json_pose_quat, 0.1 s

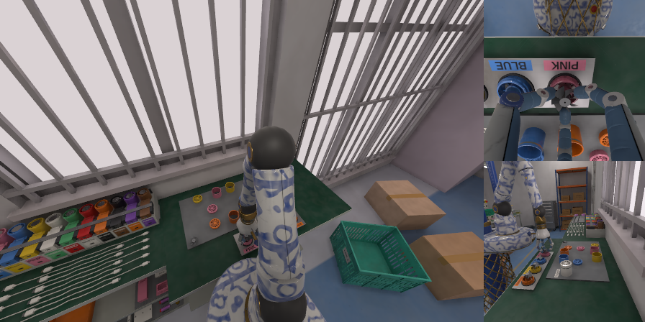R 335 -55 799, 1 0 -100, 50 86 1, 32, tips 0 -23 144, 21 13 144, -21 13 144. Base. Camera 15 116 1549, 70 -32 -63, -42 -91 0
{"arm": {"position": [0.335, -0.055, 0.799], "rotation": [0.003, 0.260, 0.965, 0.002], "gripper": 0.032, "thumb": [0.000, -0.023, 0.144], "index": [0.021, 0.013, 0.144], "middle": [-0.021, 0.013, 0.144]}, "base": [0.000, 0.000, 0.000]}

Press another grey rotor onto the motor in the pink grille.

{"arm": {"position": [0.335, -0.055, 0.789], "rotation": [0.000, 0.260, 0.965, 0.002], "gripper": 0.027, "thumb": [0.000, 0.008, 0.125], "index": [-0.016, -0.010, 0.113], "middle": [0.016, -0.009, 0.113]}}
